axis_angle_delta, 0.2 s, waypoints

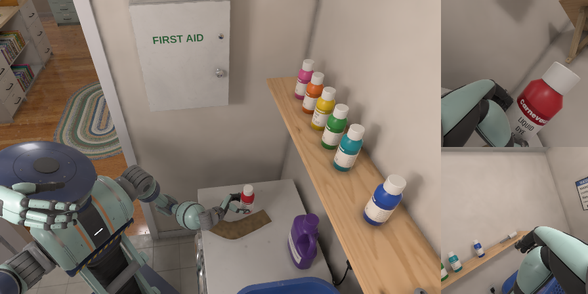R 276 -45 1645, 31 82 -48, 95 -21 25, 96, tips 15 -12 123, 21 106 124, 4 106 125, -13 107 122. L 387 547 1036, 70 62 -35, 66 -75 0, 50, tips 15 -13 125, 21 -78 126, 3 -78 125, -12 -78 122. Camera 773 -145 2161, -44 57 -70, 80 61 0

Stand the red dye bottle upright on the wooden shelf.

right position: -0.1 0.0 0.0; rotation: 0.93 -0.14 0.33 0.1
left position: 9.7 -5.3 9.9; rotation: -0.01 -0.01 -1.00 16.3; gripper: 3.5; thumb: 0.3 -3.3 -0.8; index: 0.0 1.9 -0.4; middle: 0.0 1.1 -0.2; ring: 0.0 0.3 0.0
